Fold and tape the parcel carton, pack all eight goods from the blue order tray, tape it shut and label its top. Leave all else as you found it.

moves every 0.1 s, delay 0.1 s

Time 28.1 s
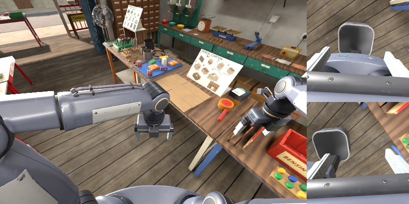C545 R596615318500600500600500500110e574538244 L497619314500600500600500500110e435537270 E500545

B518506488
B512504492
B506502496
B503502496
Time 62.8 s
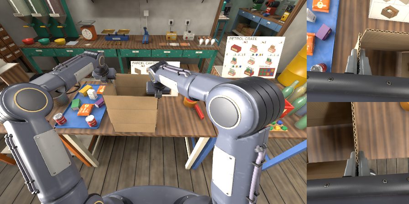C545 R503620378500593538600500500003e537543289 L432617408500588548600500500003e417557303 E500545

R500501499 L501501499
R500504499 L501504499
R501505499 L501505498
R501505499 L501505498
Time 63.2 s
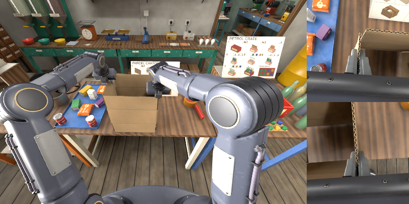C545 R503621378500593538600500500003e537543289 L432618408500588548600500500003e417558303 E500545

R500505498 L501505498
R500505498 L501505499
R501504498 L501505499
R501506499 L502506498
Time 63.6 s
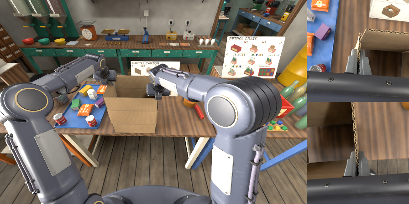C545 R503624379499592539600500500003e536543290 L432620408500587549600500500003e417558303 E500545

R501499499500499500500 L501499499500500500500
R502499499499500500500 L503497499499501499500
R502499499
L502499498499500500500
